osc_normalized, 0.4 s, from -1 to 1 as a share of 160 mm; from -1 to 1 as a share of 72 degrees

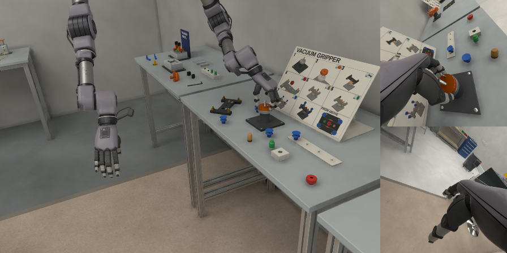R 615 -96 43, 0 0 -100, 100 0 0, 96, tips 15 -12 123, 26 105 124, 5 106 125, -16 106 122, -40 102 103. L 344 501 85, 0 -1 -100, -72 -70 1, 50, tips 16 -14 125, 23 -79 125, 5 -79 125, -12 -43 56, -28 -40 51. Base. Camera 1552 154 640, -89 2 -46, 6 99 -8

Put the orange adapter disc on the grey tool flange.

[0.000, 0.000, 0.000, 0.000, 0.000, 0.000, -1.00, 0.000, 0.000, 0.000, 0.000, 0.000, 0.000, 0.000, 0.000, 0.000, 0.000, 0.000, 0.000, 0.000, 0.000, 0.000, 0.000, 0.001, 0.004, 0.001, 0.000, -0.014, -0.13, -0.009, 0.059, 0.004, 0.000, -0.026, 0.000, 0.000, -0.035, 0.006, 0.000, 0.000, 0.000, 0.000, 0.000, 0.000, 0.000, 0.000, 0.000]
